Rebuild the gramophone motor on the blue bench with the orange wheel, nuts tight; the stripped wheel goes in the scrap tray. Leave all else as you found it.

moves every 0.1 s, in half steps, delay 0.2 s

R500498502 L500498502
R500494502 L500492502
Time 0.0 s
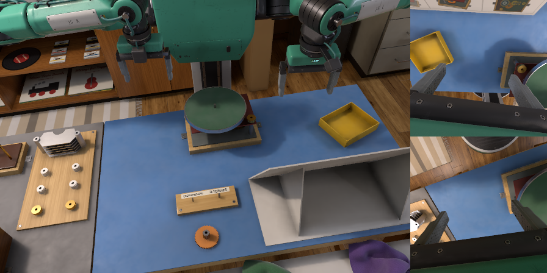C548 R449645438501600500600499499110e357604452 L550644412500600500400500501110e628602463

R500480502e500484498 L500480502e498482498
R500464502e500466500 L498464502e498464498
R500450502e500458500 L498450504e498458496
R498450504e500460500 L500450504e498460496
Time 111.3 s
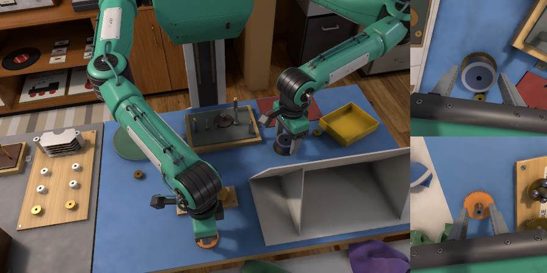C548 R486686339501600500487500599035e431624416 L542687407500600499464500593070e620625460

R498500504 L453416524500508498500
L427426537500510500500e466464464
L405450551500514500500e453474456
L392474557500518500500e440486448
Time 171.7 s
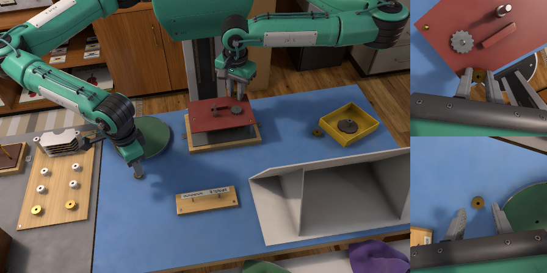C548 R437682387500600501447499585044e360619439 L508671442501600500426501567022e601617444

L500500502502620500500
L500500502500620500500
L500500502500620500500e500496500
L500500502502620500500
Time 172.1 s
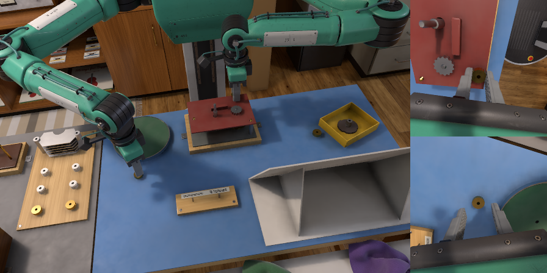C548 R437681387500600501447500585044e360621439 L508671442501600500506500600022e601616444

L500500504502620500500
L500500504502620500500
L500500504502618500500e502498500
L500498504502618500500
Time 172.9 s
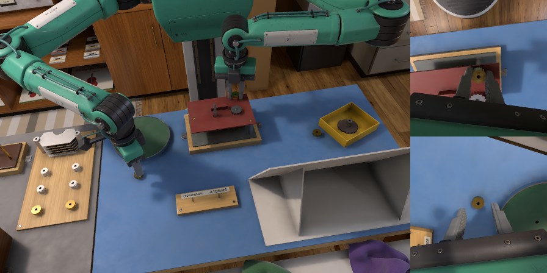C548 R437681387500600501447499585044e360620439 L508671442500600499596500472022e601615444

L500498504500610500500
L501496504500568500500
L502494502500526500500
hold
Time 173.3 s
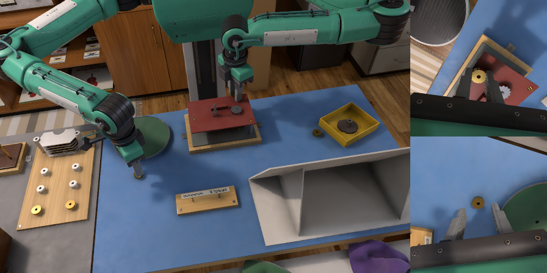C548 R437681387500600501447500585044e360621439 L508671442500600499545499411022e601615444

hold
L502496502500450500512
L502498502500400500500
L502500502500380500500e496498500
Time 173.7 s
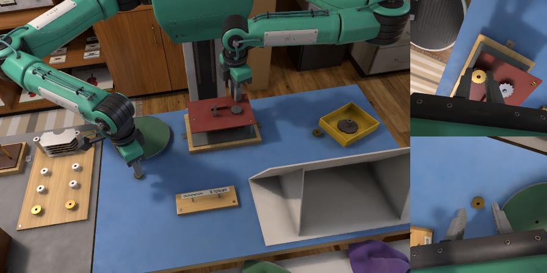C548 R437681387500600501447500585044e360621439 L508671442500600500552500415033e601615444

L500500502500380500500
L500500502500380500500
L502500502500380500500
L502498502500382500500
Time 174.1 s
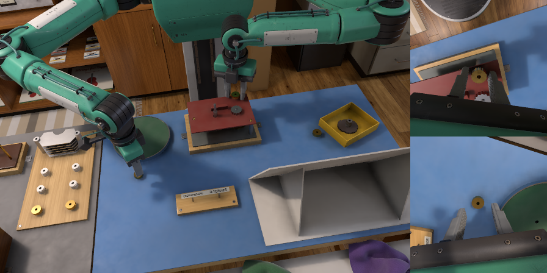C548 R437681387500600501447499585044e360620439 L508671442500600500599500488034e601615444

L501498504500380500500e496498500
L500500504500380500500
L500500502500382500500
L502498500500382500500
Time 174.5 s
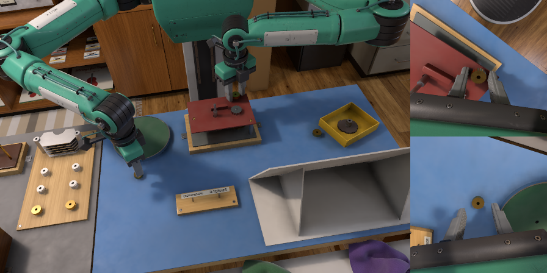C548 R437681387500600501447500585044e360621439 L508671442500600500579500562034e601615444

L502498502500380498500
L502498502500380498500
L500498502498382500500
L502500502498382500500e502500502
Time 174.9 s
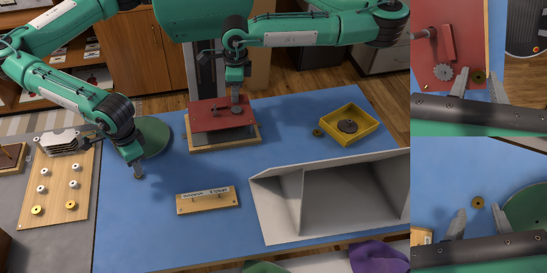C548 R437681387500600501447500585044e360621439 L508671442501600500501500600034e601616444

L501500504500380500500
L502498502500380500500
L502500502500380500500e500504500
L500498500498382500500
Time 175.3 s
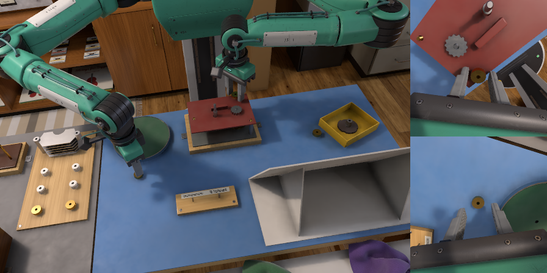C548 R437681387500600501447499585044e360619439 L508671442501600500422501563034e601617444

L500498502498382500500
L500496504498380502500
L501498504500380502500
L502500502500382500500e500502500
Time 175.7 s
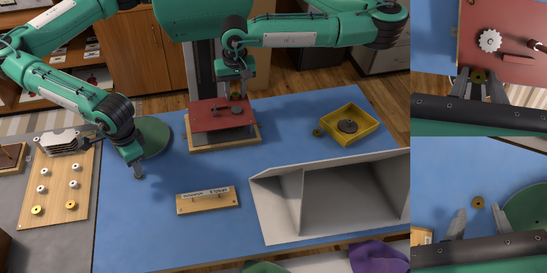C548 R437681387500600501447500585044e360620439 L508671442501600500402501479034e601618444

L502500500500388500500
L500498502500430500500
L502498502500484500466
L502500502500546500500
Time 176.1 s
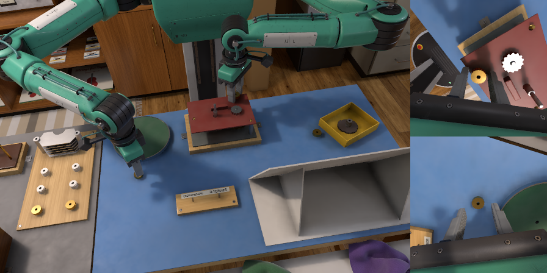C548 R437681387500600501447500585044e360621439 L508671442500600500450500414034e601619444

L502500502500594500500
L500500502500616500500e502496500
L500500502500620500500
L500500502500620500500
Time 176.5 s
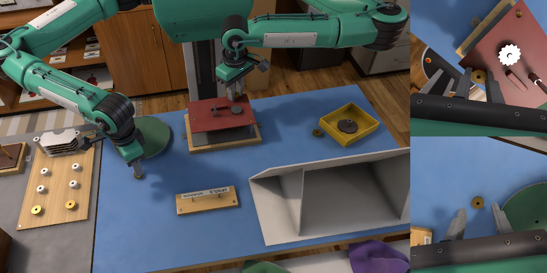C548 R437681387500600501447499585044e360620439 L508671442501600500412501452024e601618444

L500500502502620500500
L500498502502620500500e504496500
L500498502500620500500
L500498502500620500500
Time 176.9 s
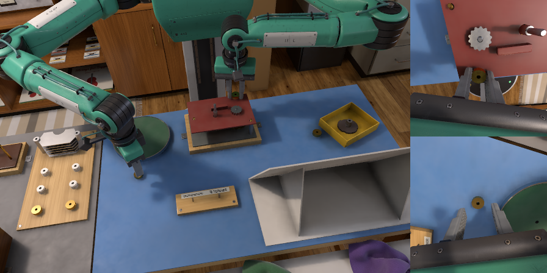C548 R437682387500600501447499585044e360620439 L508671442501600500408501539024e601618444

L500498502500620500500
L500498502502620500500e504496500
L500500502502618500500
L500500502502618500500
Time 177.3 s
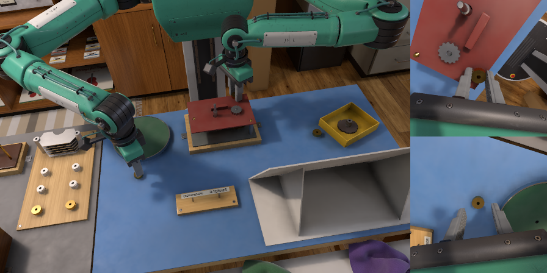C548 R437681387500600501447499585044e360620439 L508671442501600499463501593024e601617444

L500500502502620500500e500496500
L500500502502618500500
L500500502500618500500
L500500502500620500500
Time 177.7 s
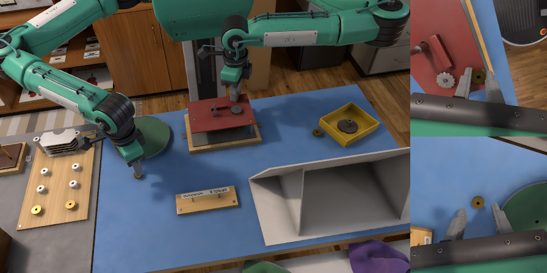C548 R437681387500600501447500585044e360620439 L508671442501600500549500587024e601616444

L500500502500620500500
L500500502500620500500e502496500
L500500502502620500500
L500500502502618500500
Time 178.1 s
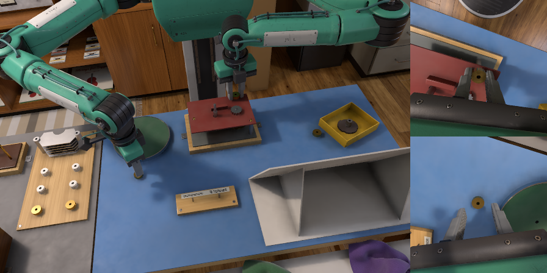C548 R437681387500600501447499585044e360620439 L508671442500600499599500516024e601616444

L500498502500618500500
L500498502500620500500e500492498
L500498502500612500500
L500498502500570500500
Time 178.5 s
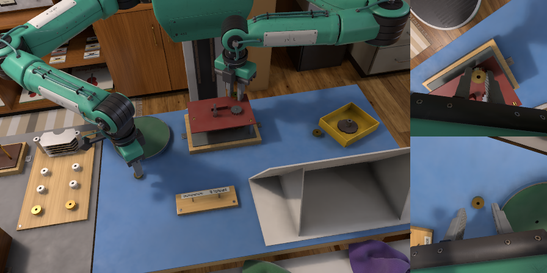C548 R437681387500600501447500585044e360620439 L508671442501600500574499433023e601615444

L500498502500516500511
L500498502500454500500
L500498502500406502500
L502500502498384502500
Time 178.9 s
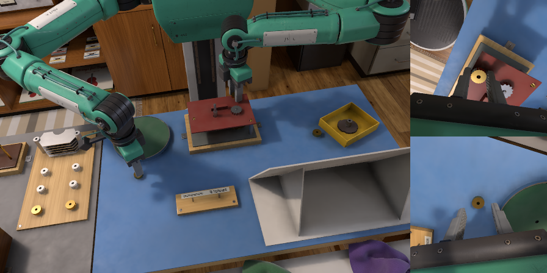C548 R437681387500600501447500585044e360620439 L508671442501600500547499412035e601614444

L502500502498380500500e500500500
L502498502500380500500
L500498502500382500500
L502500502500380500500
